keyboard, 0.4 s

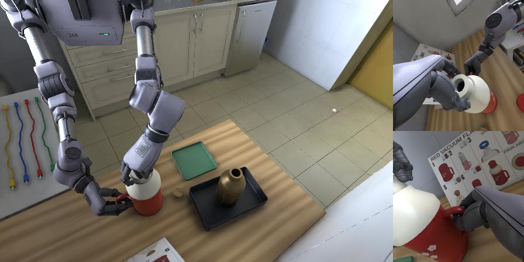R -185 688 288, 89 42 15, 16 1 -99, 0, tips 16 44 122, 21 54 126, 5 47 124, -12 41 60, -27 38 54. L -130 552 330, 0 100 1, 69 -1 73, 67, tips 15 -6 124, 24 -89 126, 5 -88 126, -11 -40 61, -27 -38 55. Base. Camera 776, 5 74 67, 100 -7 0

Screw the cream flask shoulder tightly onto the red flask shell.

L> a1 q11 j1 z3 index -1 2 0 middle 0 1 0 ring 0 0 2 little 0 0 2
